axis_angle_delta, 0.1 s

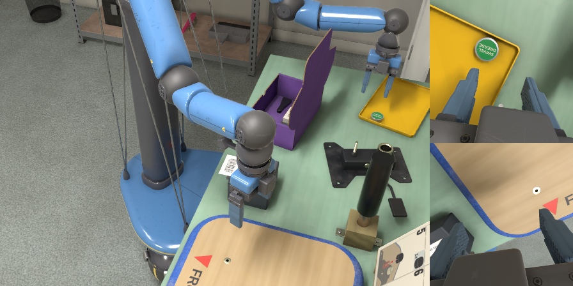R 565 -386 192, 0 0 -100, 0 -100 0, 94. L 547 313 90, 3 -19 -98, -94 -33 3, 57. Base. Camera 957 -997 1049, -46 57 -68, 78 63 0

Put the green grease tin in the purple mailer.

right position: 0.0 0.0 0.0
left position: 2.6 -1.1 -0.7; rotation: 0.10 -0.13 -0.99 10.8
base: 0.0 0.0 0.0
